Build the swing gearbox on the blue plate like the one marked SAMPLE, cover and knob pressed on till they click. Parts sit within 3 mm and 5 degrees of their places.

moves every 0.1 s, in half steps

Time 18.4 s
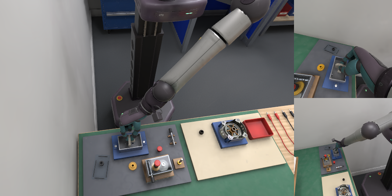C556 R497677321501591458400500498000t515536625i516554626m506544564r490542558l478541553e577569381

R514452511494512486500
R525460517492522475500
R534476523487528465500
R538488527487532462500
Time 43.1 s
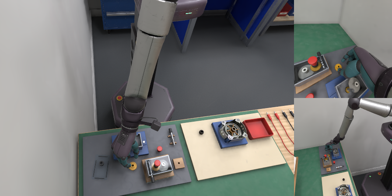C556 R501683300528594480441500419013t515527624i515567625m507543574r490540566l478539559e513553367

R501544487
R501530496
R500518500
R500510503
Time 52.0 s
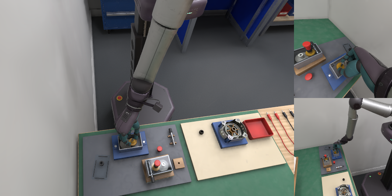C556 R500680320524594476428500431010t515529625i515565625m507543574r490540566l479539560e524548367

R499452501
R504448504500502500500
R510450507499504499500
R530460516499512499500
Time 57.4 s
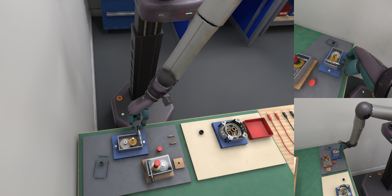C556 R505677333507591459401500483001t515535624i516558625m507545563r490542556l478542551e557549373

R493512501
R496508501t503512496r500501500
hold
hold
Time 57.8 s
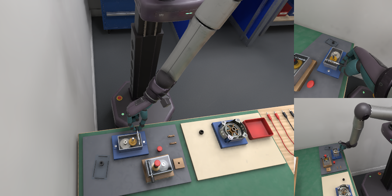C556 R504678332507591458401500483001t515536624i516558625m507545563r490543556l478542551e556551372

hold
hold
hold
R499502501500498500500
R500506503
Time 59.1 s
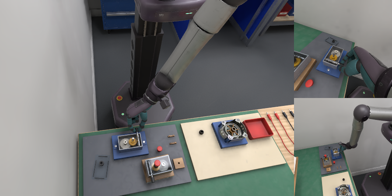C556 R504681332507591459402500483001t516536624i516558625m507545563r490543556l478542551e555553371

R499512501
R499512501
R499512501
R499512501
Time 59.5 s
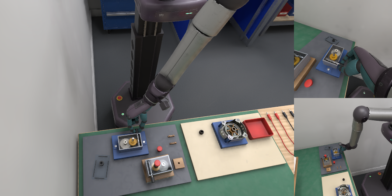C556 R504684332507591459402500483001t516536624i516558625m507545563r490543556l478542551e555555371

hold
hold
hold
hold
R499498501t501506498i501495498
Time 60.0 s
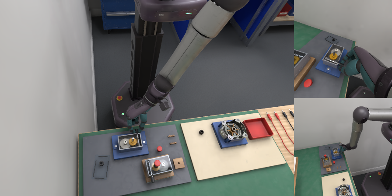C556 R504684332507591459402500483001t516536624i516558625m507545563r490543556l478542551e555556370

Rt499500500i500499500
R499496501t500498500i500502500
R499494501t500496500i499504500
R499490501
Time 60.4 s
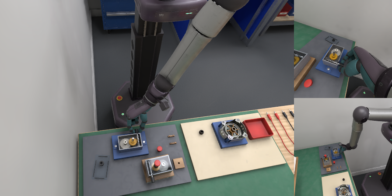C556 R504684332507591459402500483005t515533624i516561625m507545563r490543556l478542551e555556371

R497486503
R499476504t500497500m500498503r500499502l500499501
R499468504i500501500m500497505r500498506l500498505
R499466501m500500506r500499504l500499504
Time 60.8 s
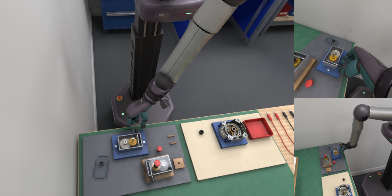C556 R504680333507591459402500483008t515530624i515564625m507542566r490541560l478540554e555553371

R499472501m500500504r500499503l500499503
R499482501m500500503r500498503l500500502
R499490501m499500502r500498504
Rm499500502
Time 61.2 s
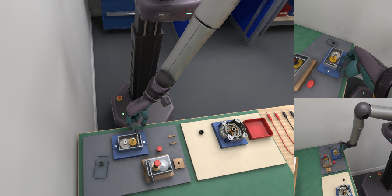C556 R504678333507591459402500483009t515529624i515564625m506543570r490539564l478540557e555550372

Rm500500502l501500502
Rm500500502r500501501
Rm500500502r500501501
Rm500500502l500500501
Rt499496501i500506502m500500506
Rt499483503i500520503m499505524
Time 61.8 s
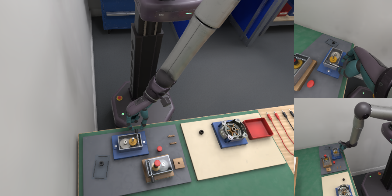C556 R504678332507591459402500483012t515528625i515567626m506542576r490540566l479540559e555550372

Rt500469501i502531501m498528544
Rt500464498i506532498m498554546
Rt501473496i506523496m500553529
Ri506512497m502540509l500499501
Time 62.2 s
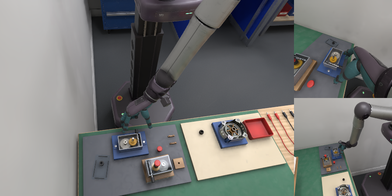C556 R504678332507591459402500483093t515491624i521603625m505594626r490540566l478540559e555550372

Rm502518500
hold
hold
R496488499501496501500t500514501i501492500m500491499
R492476494501492501500t500517502i501490500m500489500
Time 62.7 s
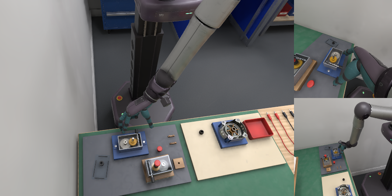C556 R504678332507591459402500483096t515488623i523603625m506606626r490540566l478539560e555549373

R483468489504484504500i500490500m500488500
R476468482506476506500t499511500i500491499m500488500
R470474476507470507500t500510500i500489500m500488500
R467480470508468508500t500511500i500489500m500488500
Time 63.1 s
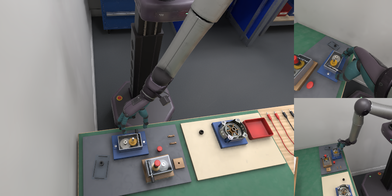C556 R501673330509592462404498472064t515508625i524587625m506588625r490540566l478539560e551545373

R467484470508466508500t500510500i500488500m500488500
R467488470508466508500t500509500i500488500m500488500
R467490470508466508500t500508500i500488500m500488500
R467494470508466508500t500508500i500495500m500495500
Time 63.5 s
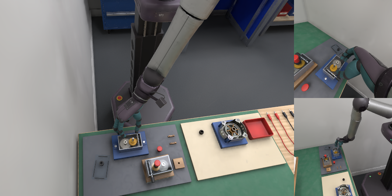C556 R497671325511594468411495455038t515519625i524572626m506573625r490540566l478539560e542543371

R467496470508466508500t500504500i500496500m500495500
R467498470508466508500t500500499i500499500m500499500
R466498472507466510500t500504498i500496499m500496499l501501499
R467500473506466508500t500502500i500499500m500499500l501500500
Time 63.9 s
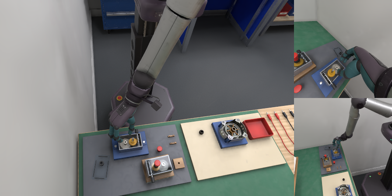C556 R492671321511596475421494440030t515523624i524568625m506569625r490540566l478539560e533542370

R469502472507466507500
R469504472507466507500
R467504470508466508500
R467504470507466510500
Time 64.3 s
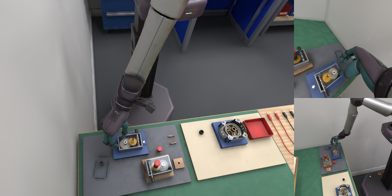C556 R487672316511598481433493426028t515525625i524568626m506568625r490540566l479539560e523542369

R470506470508466508500
R470508470508466508500
R470510470508466508500
R469510472507466510500
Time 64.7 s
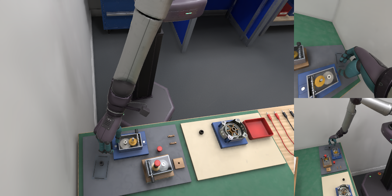C556 R482673312509599488448494415028t515525625i524568626m506568625r490540566l479539560e513544370

R470512470507466510500
R472514472508466508500
R470518470508466508500
R469520472508466508500
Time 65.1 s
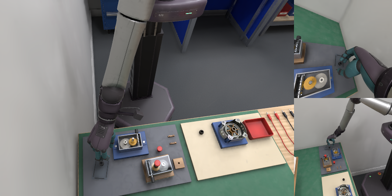C556 R478676307506600494465496406028t515525625i524568626m506568625r490540566l479539560e501547371

R469524472506466508500
R470530473506468508500
R473538476506470508500
R476546479506476506500
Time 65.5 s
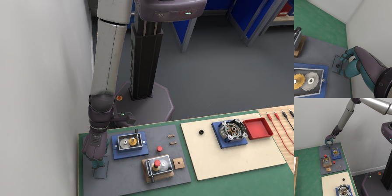C556 R473680303502600499482499402028t515525625i524568626m506568625r490540566l479539560e486553375

R483544486504482504500
R489538492
R496526499
R500518500
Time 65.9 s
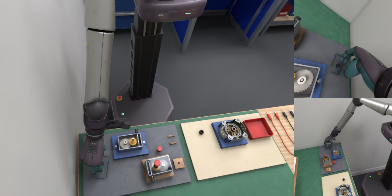C556 R471687301500600501490501401028t515525625i524568626m506568625r490540566l479539560e477563378

hold
hold
hold
hold
hold
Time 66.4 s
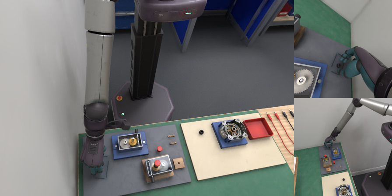C556 R471688301500600501490501401028t515525625i524568626m506568625r490540566l479539560e477564378

hold
R503498503
hold
hold
R504496501
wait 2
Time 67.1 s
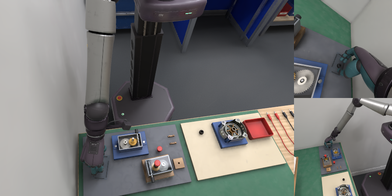C556 R471688301500600501490501401028t515525625i524568626m506568625r490540566l479539560e477564378

hold
hold
R500506503499500501500
R500512503
R501516501
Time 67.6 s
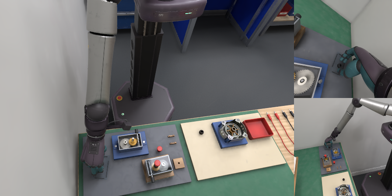C556 R471689301500600500490500401028t515525625i524568626m506568625r490540566l479539560e478564377

R501516501t500506500i500495500m500495500
R501512501
Rt500506500i500494500m500495500
Rt500505500i500494500m500495500
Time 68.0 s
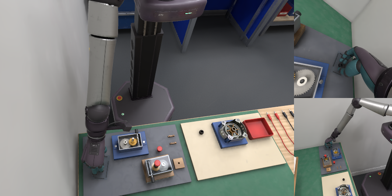C556 R471691300500600500490500401018t515530625i524563626m506563625r490540566l479539560e479566376

Rt500506500i500494500m500495500
Rt500507500i500494500m500495500
Rt500508499i500494500m500495500
R500504503t500510499i500499500m500499500
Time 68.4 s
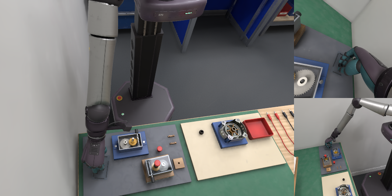C556 R471691300500600500490500401012t515531626i524558626m506559626r490540566l479539560e479566376

Rt500507498i499497499m500498499
Rt501511497i499495498m500497498l500500499
Rt501515495i499492497m500493497r500500497l500500498
Rt501517495l501500497
Rt501516495r500500497
R500500503i498493498r500500497l501501497
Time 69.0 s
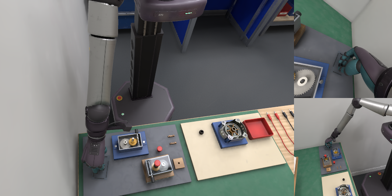C556 R471691300500600500490500401010t515533625i525556626m506559626r490540563l479539557e479566376

R500488503497502500500r500500497
R501472504
R507444507497508500500t501513496i498494498r500500497l500500498e550436484
R516422513500516500500t501511497m500494497l500500498
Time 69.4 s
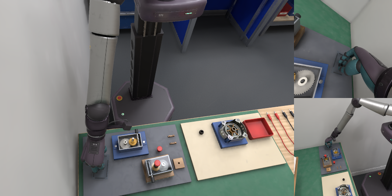C556 R471688301500600499489499401009t515534625i524557626m506559626r491540560l479540555e481562376

R525414517500528500500l500500498
R533416521501538501500t501512497r499501498l500501498
R535428524500546500500t501513496
R537438528500550500500t502515495i499493497m499493497
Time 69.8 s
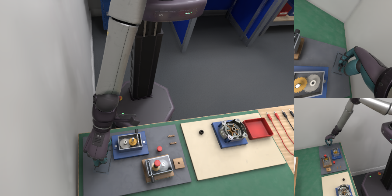C556 R475677303500600500475500403010t515533625i524557626m507559626r490541558l479540552e500548371

R537450528500552500500r500501499l500501499
R540460528500554503500
R540468528500554503500r500502499
R541474527499554501500
